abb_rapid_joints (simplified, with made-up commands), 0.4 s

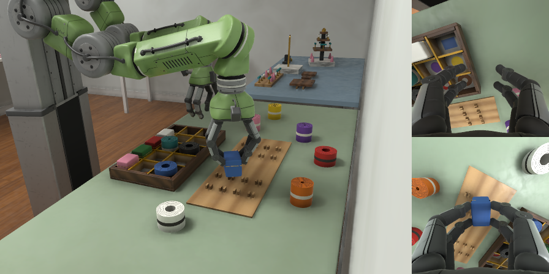R joints 10 -20 69 55 134 128 -68, 475 -271 103, 1 -1 -100, -98 -21 -1, 30, tips 18 -22 146, 18 24 147, -18 24 146, -18 -22 146. L joints -18 -47 69 79 46 -127 -59, 350 108 82, -1 -2 -100, 52 85 -2, 54, tips 19 35 147, 18 -35 147, -18 -35 147, -18 35 147. Torso joints 828. Base. Camera 535 -979 439, -15 91 -38, 99 15 -3
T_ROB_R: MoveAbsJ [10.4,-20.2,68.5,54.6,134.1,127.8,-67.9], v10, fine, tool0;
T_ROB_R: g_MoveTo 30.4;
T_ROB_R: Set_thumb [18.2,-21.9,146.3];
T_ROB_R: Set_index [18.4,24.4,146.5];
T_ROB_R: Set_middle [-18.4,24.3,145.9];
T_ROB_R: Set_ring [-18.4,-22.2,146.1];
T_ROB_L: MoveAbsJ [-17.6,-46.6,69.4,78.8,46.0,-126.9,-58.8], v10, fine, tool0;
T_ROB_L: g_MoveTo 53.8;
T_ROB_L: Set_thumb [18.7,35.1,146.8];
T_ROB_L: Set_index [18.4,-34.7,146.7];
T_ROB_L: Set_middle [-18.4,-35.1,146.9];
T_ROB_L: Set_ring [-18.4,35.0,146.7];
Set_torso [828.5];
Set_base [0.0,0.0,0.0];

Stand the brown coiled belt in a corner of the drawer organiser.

T_ROB_R: MoveAbsJ [-3.4,-36.1,72.4,68.5,131.7,131.8,-49.6], v300, fine, tool0;
T_ROB_R: g_MoveTo 15.9;
T_ROB_R: Set_thumb [18.2,-7.6,141.9];
T_ROB_R: Set_index [18.4,3.3,139.3];
T_ROB_R: Set_middle [-18.4,4.3,139.5];
T_ROB_R: Set_ring [-18.4,-4.1,140.0];
T_ROB_L: MoveAbsJ [2.0,-39.4,65.3,78.2,47.7,-131.1,-84.9], v300, fine, tool0;
T_ROB_L: g_MoveTo 54.4;
T_ROB_L: Set_thumb [18.7,35.3,146.8];
T_ROB_L: Set_index [18.4,-35.0,146.8];
T_ROB_L: Set_middle [-18.4,-35.5,146.9];
T_ROB_L: Set_ring [-18.4,35.0,146.8];
Set_torso [824.4];
